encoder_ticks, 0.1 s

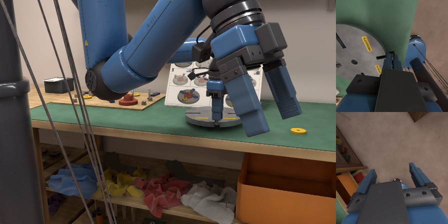R joints 72 -4 135 0 -104 0, 197 -576 224, 14 -43 -89, -95 -31 0, 94. L joints -35 25 70 0 -95 -21, 497 -75 60, 0 0 -100, -82 -57 0, 8. Torso joints 801. Base. Camera -117 -852 337, 46 85 -26, 88 -48 -1
2869,2007,3584,2050,860,2045,94,1651,2333,2845,2047,969,1813,8,801,0,0,2048

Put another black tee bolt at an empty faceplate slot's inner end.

2869,2007,3585,2050,860,2045,94,1659,2332,2847,2047,968,1799,0,801,0,0,2048
